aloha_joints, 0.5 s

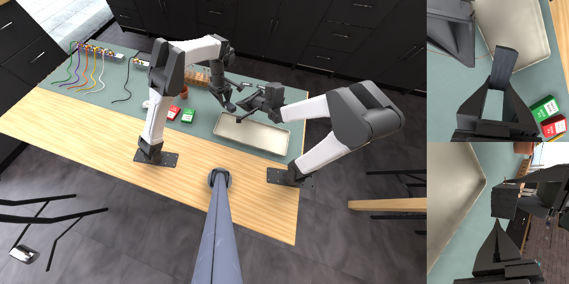R joints 28 5 146 -32 75 71, 378 -36 57, 62 62 -48, 20 47 86, 0. L joints 31 39 69 78 75 75, 360 21 66, -22 -16 -96, -69 72 4, 30. Camera -101 9 622, 41 6 -91, 16 -99 0
[0.542, 0.678, 1.208, 1.363, 1.314, 1.302, 0.41, 0.489, 0.089, 2.550, -0.552, 1.313, 1.236, 0.00]

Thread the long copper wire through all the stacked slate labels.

[0.543, 0.678, 1.208, 1.359, 1.312, 1.302, 0.35, 0.505, 0.088, 2.552, -0.552, 1.331, 1.247, 0.00]
